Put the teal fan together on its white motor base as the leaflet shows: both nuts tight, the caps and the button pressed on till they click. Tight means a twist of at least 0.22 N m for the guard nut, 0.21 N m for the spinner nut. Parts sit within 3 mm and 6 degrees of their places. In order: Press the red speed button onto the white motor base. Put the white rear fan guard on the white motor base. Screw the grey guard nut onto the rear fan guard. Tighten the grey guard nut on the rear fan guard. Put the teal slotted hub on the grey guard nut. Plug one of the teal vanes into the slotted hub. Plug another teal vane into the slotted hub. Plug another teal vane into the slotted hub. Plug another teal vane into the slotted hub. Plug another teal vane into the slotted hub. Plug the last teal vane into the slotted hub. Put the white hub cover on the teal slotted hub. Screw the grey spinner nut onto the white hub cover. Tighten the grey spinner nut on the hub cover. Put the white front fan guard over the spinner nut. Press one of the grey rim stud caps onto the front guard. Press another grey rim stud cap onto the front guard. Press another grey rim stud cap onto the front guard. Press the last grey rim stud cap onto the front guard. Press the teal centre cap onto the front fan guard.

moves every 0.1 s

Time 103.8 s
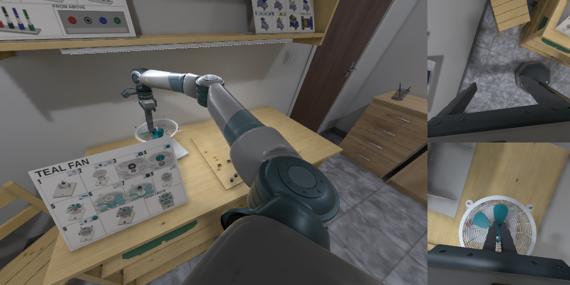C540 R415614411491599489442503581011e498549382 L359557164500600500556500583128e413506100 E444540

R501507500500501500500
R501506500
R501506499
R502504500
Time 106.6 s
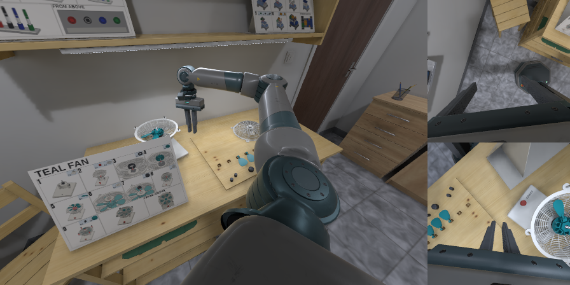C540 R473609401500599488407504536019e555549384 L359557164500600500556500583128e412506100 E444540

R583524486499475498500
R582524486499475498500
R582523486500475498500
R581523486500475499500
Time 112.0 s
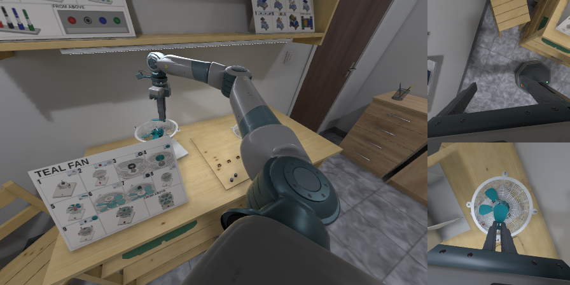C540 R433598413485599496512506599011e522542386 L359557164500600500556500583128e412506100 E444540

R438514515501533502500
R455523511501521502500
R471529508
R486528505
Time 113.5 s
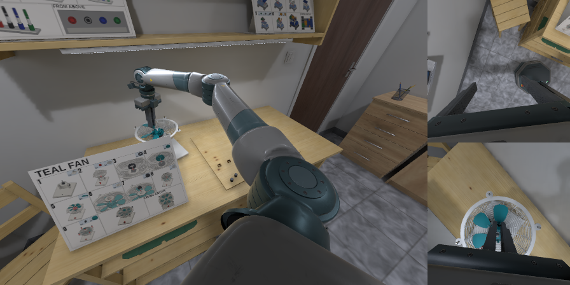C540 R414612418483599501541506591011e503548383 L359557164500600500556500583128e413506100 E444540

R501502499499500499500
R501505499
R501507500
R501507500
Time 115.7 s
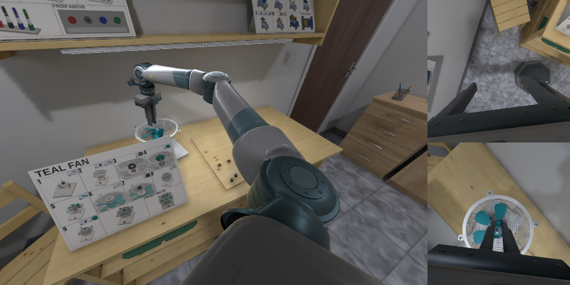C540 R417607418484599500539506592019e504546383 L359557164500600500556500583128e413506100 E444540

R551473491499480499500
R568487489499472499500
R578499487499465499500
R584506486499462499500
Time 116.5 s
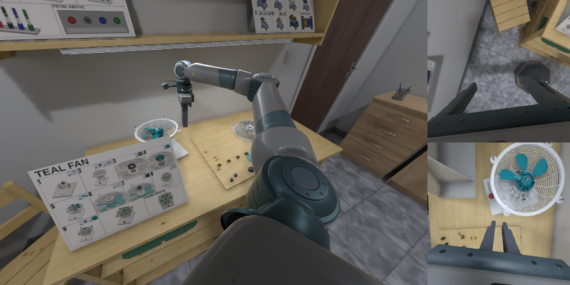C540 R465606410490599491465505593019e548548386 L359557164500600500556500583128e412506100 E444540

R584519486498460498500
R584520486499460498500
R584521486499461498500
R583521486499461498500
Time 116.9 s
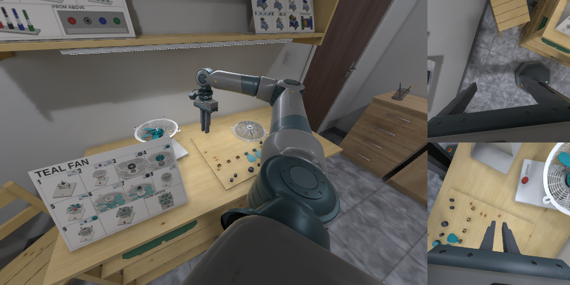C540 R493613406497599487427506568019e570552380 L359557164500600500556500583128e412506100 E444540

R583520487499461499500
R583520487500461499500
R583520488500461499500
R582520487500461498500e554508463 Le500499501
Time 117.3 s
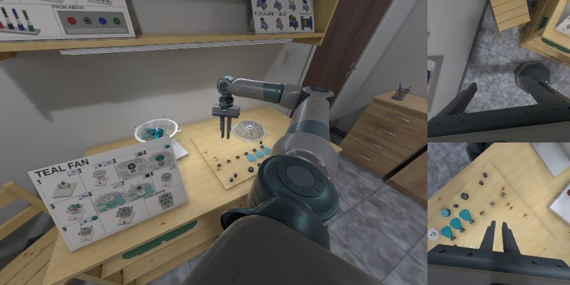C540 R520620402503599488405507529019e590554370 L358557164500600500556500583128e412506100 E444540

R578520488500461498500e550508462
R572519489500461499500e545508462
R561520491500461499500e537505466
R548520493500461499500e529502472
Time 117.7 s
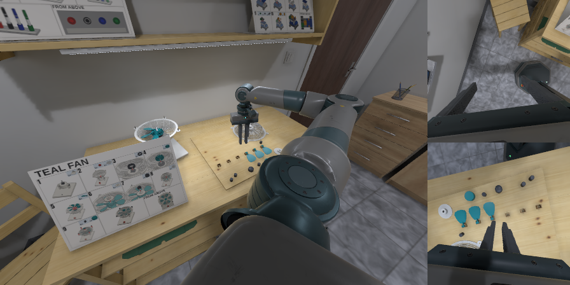C540 R543627399509599492401508485019e605557357 L358557164500600500556500583128e412506100 E444540

R533521495500464499500e517501482
R519519498500469499500e511500489
R508516499500478500500
R503511500
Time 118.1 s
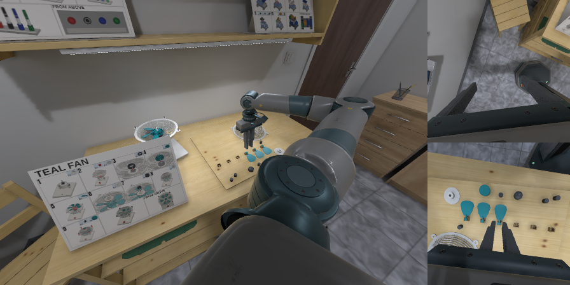C540 R550633398512599495412508453019e610557352 L358557164500600500556500583128e412506100 E444540

R501506499501495500500
hold
hold
R500500499500500500500
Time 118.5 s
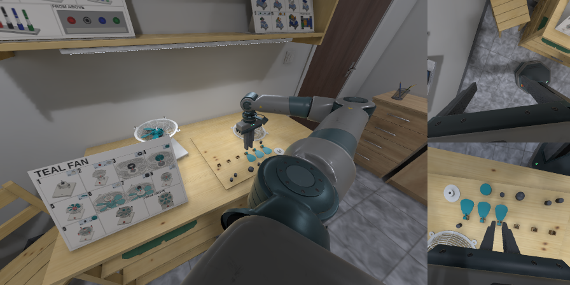C540 R550635398512599496413508451019e610557352 L358557164500600500556500583128e412506100 E444540

hold
hold
hold
R501504500499500503500
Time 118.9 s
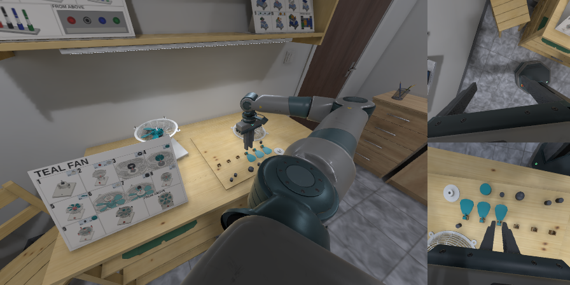C540 R550635398512599496413508451019e610557352 L358557164500600500556500583128e412506100 E444540

R501510500497501506500
R502517500496501506500
R501521500497501505500
R501520499
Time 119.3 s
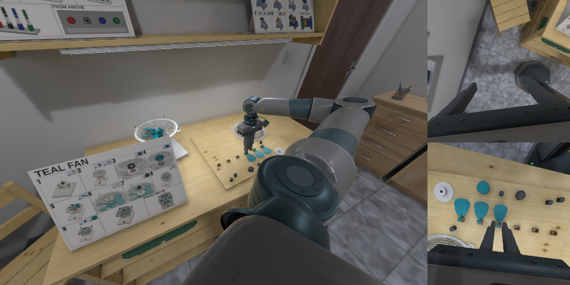C540 R550641398506599492413501452019e611557352 L358557164500600500556500583128e412506100 E444540

R501517499500500502500
R501511499
R500507499
hold
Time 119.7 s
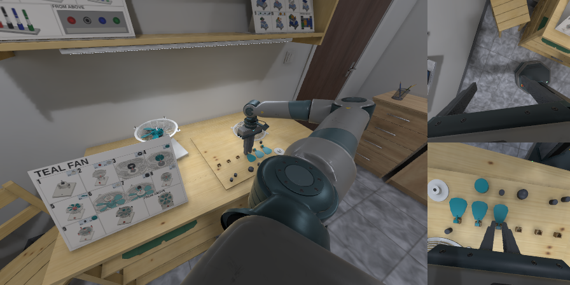C540 R550645398505600492413500451019e611557352 L358557164500600500556500583128e412506100 E444540

R500501499500500500481
hold
hold
hold
R501498500
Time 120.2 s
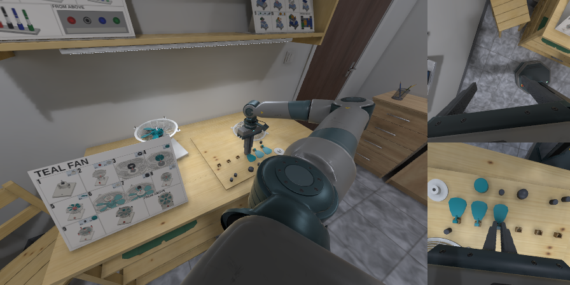C540 R550645398505600492413500451011e610557352 L358557164500600500556500583128e412506100 E444540

R501493500
R500486500e501504498
R496475500
R489466501500502500500
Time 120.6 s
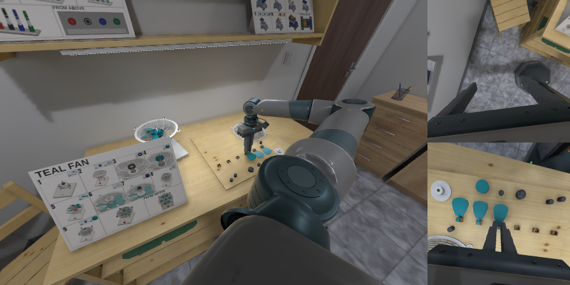C540 R549641398504600492413500452011e611558351 L358558164500600500556500583128e412506100 E444540

R476460503500510500500
R465460505500522499500
R470471504499537499500e485500516
R478482503499549499500e489501511
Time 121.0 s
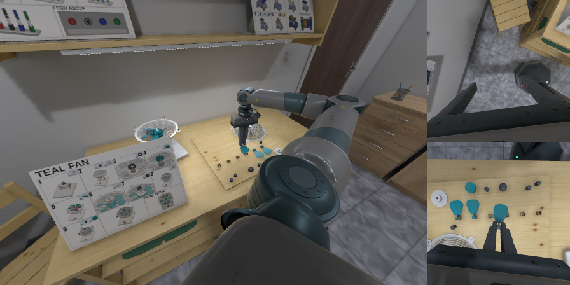C540 R540629400503599490402501478011e607557356 L358558164500600500556500583128e412506100 E444540

R469483504499557500500e484501515
R449476507499560500500
R432469511499561499500
R424466513499560500500
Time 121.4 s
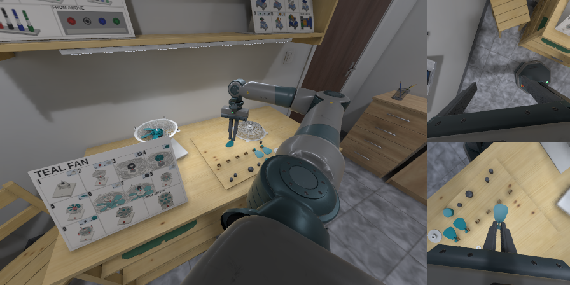C540 R523621403497599489411502545011e598556363 L358557164500600500556500583128e411506100 E444540

R422465513499560500500
R423465513499561501500
R423465513499561501500
R423465513499561501500
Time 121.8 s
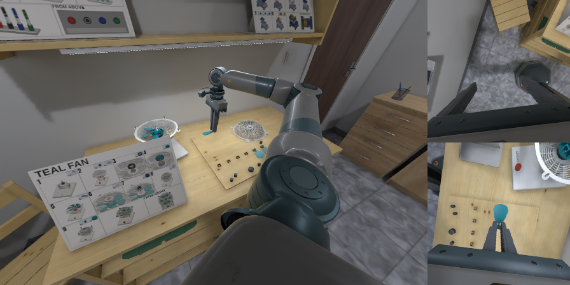C540 R497610408490599492460503592011e582553374 L358557164500600500556500583128e412506100 E444540

R422467514500561501500e441485525
R421469515500561501500e437482523
R420474515500561502500
R420480515501561502500
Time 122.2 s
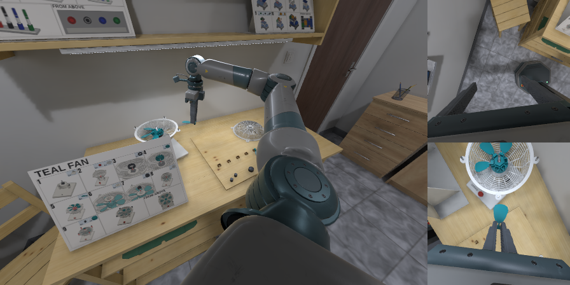C540 R470600413487599499529505596011e561548383 L359557164500600500556500583128e412506100 E444540

R419488516501561502500
R418494516501561502500
R418498517501561502500
R420500516502560502500e410488499
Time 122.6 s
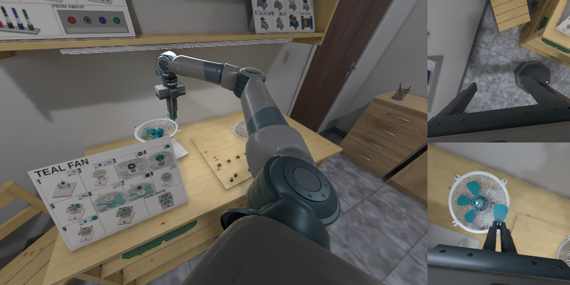C540 R443598418489599508584505554011e535544387 L359557164500600500556500583128e412506100 E444540

R427506514502552502500
R437513512503542501500
R455523509502527501500
R471528506
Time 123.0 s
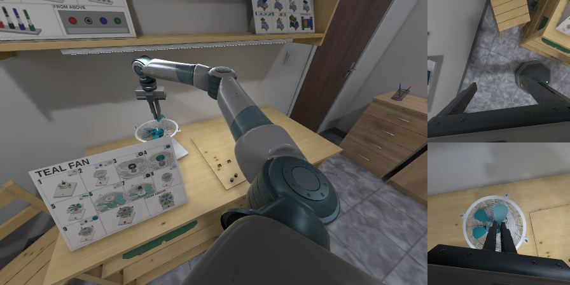C540 R424602422493599513599505514011e509542384 L359558164500600500556500583128e413506100 E444540

R486528504
R495523502
R500516501
R501510500
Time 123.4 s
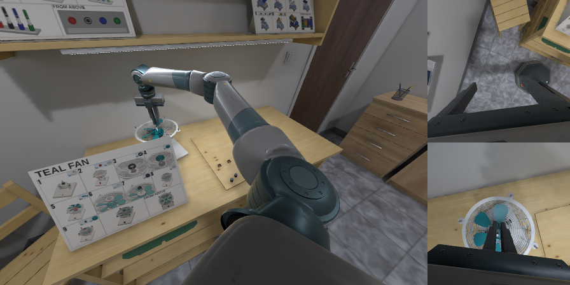C540 R420610423493599515599506509011e505546383 L359557164500600500556500583128e413506100 E444540

R501506500
hold
hold
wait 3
R502501499
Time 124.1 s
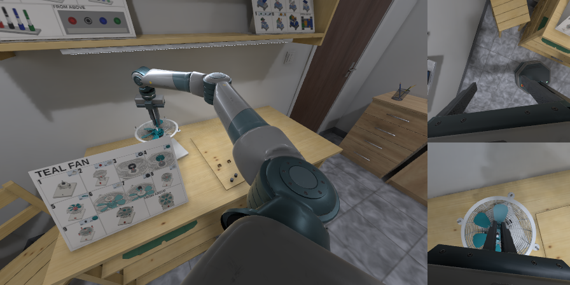C540 R420612423493599515599506510011e505547384 L359558164500600500556500583128e413506100 E444540

R502503499500500499500
R502506499
R502507499
R501508499
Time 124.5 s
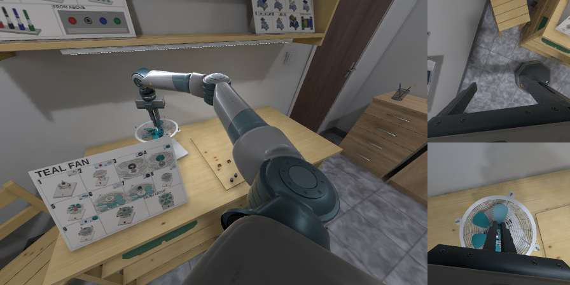C540 R420614423494599514599505510011e505548384 L359558164500600500556500583128e413506100 E444540

R501507500
R501506500
R501507500
R501506500
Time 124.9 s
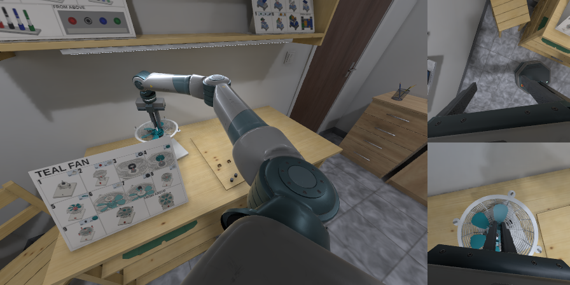C540 R420616423494599515599505510011e505549384 L359558164500600500556500583128e413506100 E444540

hold
hold
hold
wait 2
R501500499500500500510
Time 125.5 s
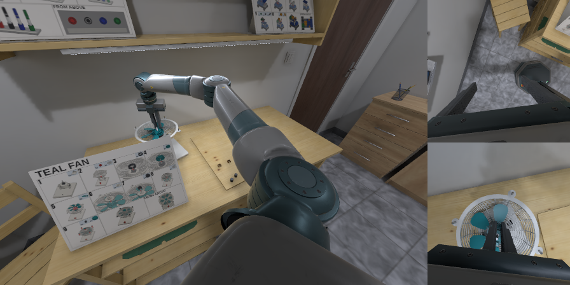C540 R420617423494599515599505510011e505550384 L359558164500600500556500583128e413506100 E444540

R501500499500500500508
hold
hold
R501496500
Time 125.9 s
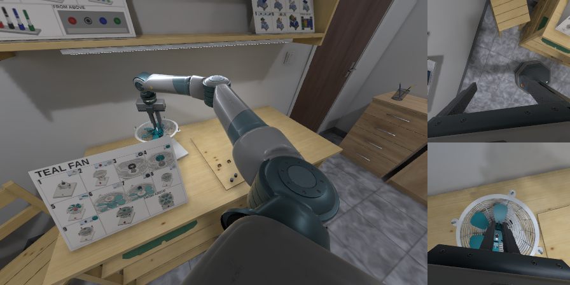C540 R420617423494599515599505510019e505550384 L359558164500600500556500583128e413506100 E444540

R501490500
R502479500
R505468499
R515462498500495500500
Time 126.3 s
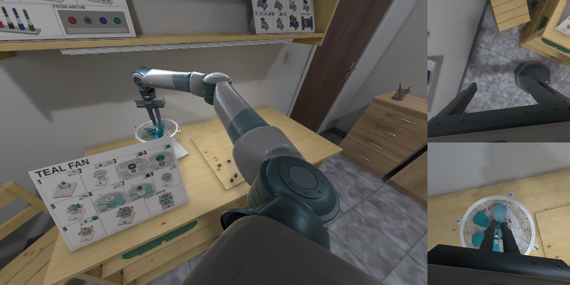C540 R421612423494599515599505510019e505547384 L359558164500600500556500583128e413506100 E444540

R530462496500486500500
R548472494499475500500
R563486491499463500500
R573499490498455500500
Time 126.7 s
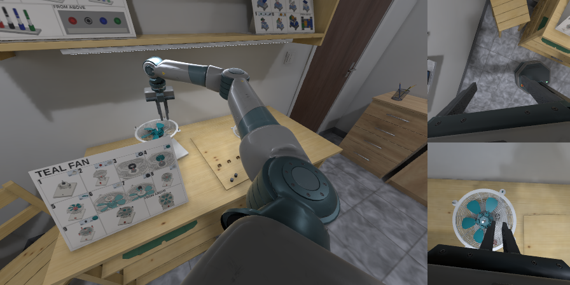C540 R436602421490599512592505539019e521544386 L359558164500600500556500583128e413506100 E444540

R577506489498451500500e582508501
R578510489498449500500
R578512488498449499500
R579514488498449499500
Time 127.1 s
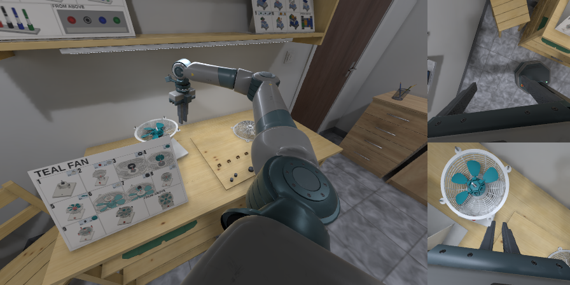C540 R462605417485599504555505583019e548547386 L359557164500600500556500583128e412506100 E444540

R579516488498449499500
R579517488498449499500
R579518488499449499500
R579517488499449499500
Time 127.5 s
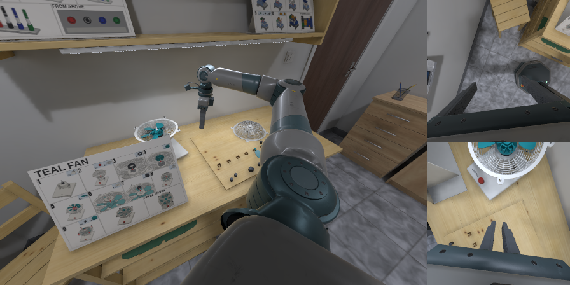C540 R488611414487599495500505600019e570552380 L359557164500600500556500583128e412506100 E444540

R580517489499449498500
R579517489499449498500
R579517489499449498500
R579517489499449498500
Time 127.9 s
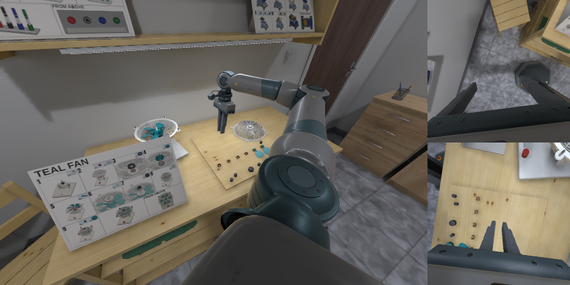C540 R514617410493599489444506583019e587554372 L358557164500600500556500583128e412506100 E444540

R580517490500449499500e542506471 Le499499501
R580516490500449499500e541506469
R579517490500449499500e540506467
R576517491500449498500e536506467
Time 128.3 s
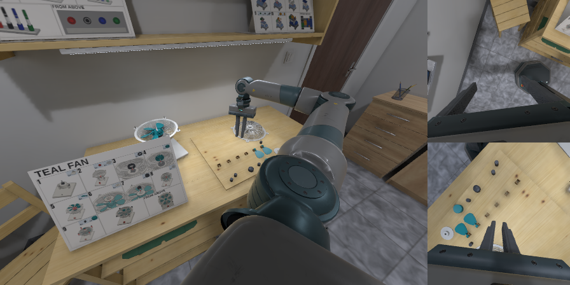C540 R540623407501599488408506538019e601556361 L358557164500600500556500583128e412506100 E444540

R572517492500449498500
R561517494500449499500
R549519495501449499500
R534519497501453499500e516499482
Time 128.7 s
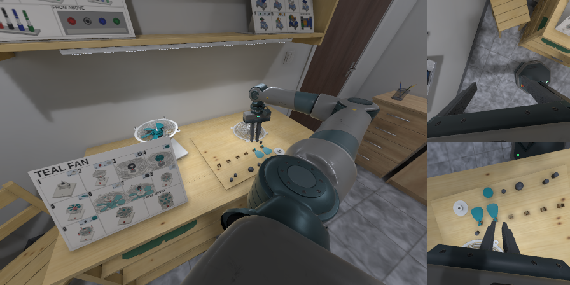C540 R558628406508599491401507488019e611557351 L358557164500600500556500583128e412506100 E444540

R519519498501460499500e509500489
R508515499500472499500e504502495
R503510500500484500500
R501506500
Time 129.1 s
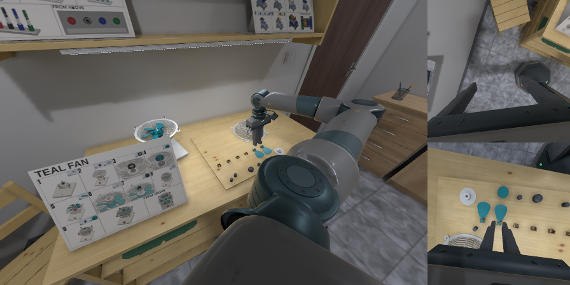C540 R563634406511599495413508451019e614557348 L358557164500600500556500583128e412506100 E444540

hold
hold
hold
R501505499499501502500
R502511499498501505500
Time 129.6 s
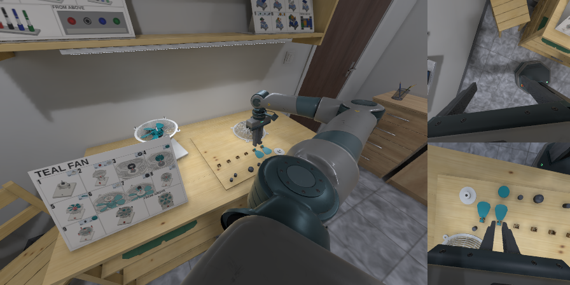C540 R563635406511599495413507451019e614557348 L358557164500600500556500583128e412506100 E444540

R502518499497501506500
R502521499
R501520499499500503500
R501517499
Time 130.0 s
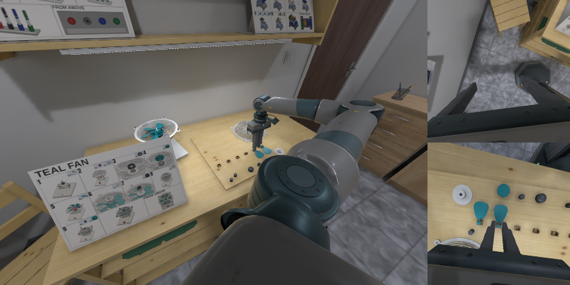C540 R564642406506600492413501451019e614558348 L358557164500600500556500583128e411506100 E444540

R500511499
R500507499
hold
R501501499500500500481
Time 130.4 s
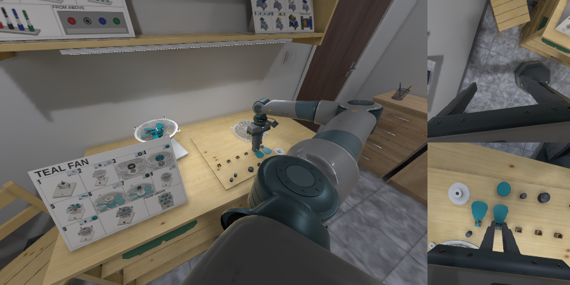C540 R564645406505600492413501451019e614558348 L358557164500600500556500583128e412506100 E444540

hold
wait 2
R501499500
R501493500
R500486500e501502499
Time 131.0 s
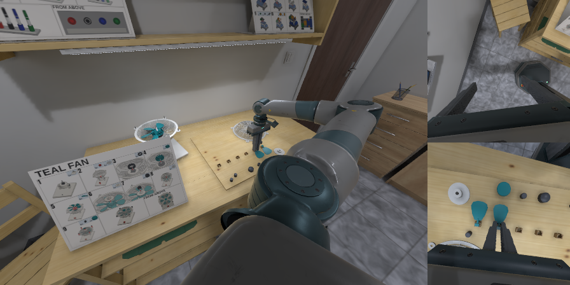C540 R564645406505600492413500451011e614558348 L358557164500600500556500583128e412506100 E444540

R496475500e501501499
R489466500500502500500e499502501
R474461501500511500500
R460461502500522500500
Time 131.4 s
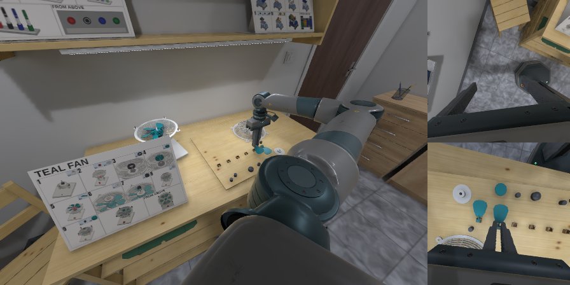C540 R560635406504600492411500454011e613558349 L358557164500600500556500583128e411506101 E444540

R449467503500537499500
R444472504499549499500
R442477504499556500500e472497528
R442478504499560500500e472499526
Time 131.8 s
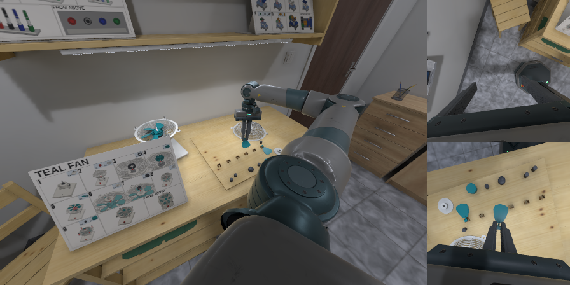C540 R542626407501600490400501502011e605556358 L358557164500600500556500583128e412506100 E444540

R442479504500561500500e472499524
R442478504500561501500e472497523
R442479504500560501500e471496523
R442479505499560501500
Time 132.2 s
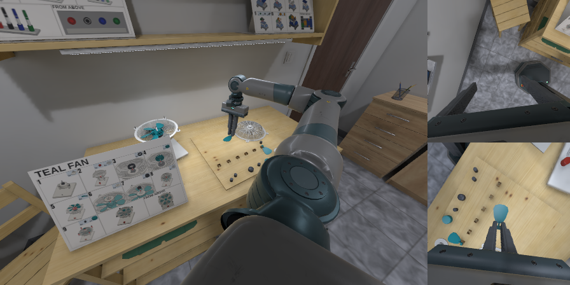C540 R523619409495599491425502566011e596556366 L358557164500600500556500583128e412506100 E444540

R441479505499561501500
R442479506499561501500
R442479506500561501500
R443479506500561502500
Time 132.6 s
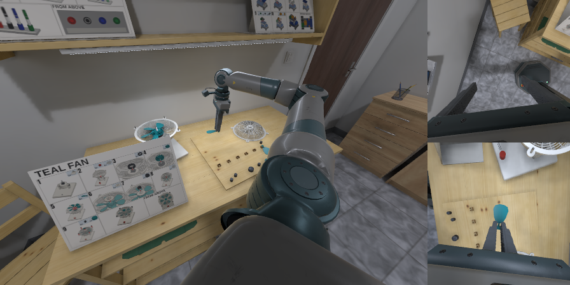C540 R503612411490599496486503599011e584554373 L358557164500600500556500583128e412506100 E444540

R443478506501561502500
R443478506501561502500
R443479506501561502500e452488519
R444480506501561502500e449486518
